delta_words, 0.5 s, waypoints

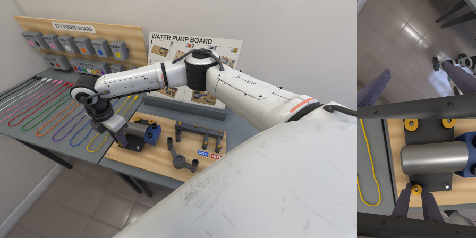R -236 459 274, 0 100 0, 88 0 -48, 24. L -502 240 -104, 0 100 0, 83 0 56, 128. Base. Head -34 49. Camera 510, 0 76 66, 100 0 0

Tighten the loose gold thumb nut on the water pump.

R right 0 cw 37 open 15 L right 0 B500500500
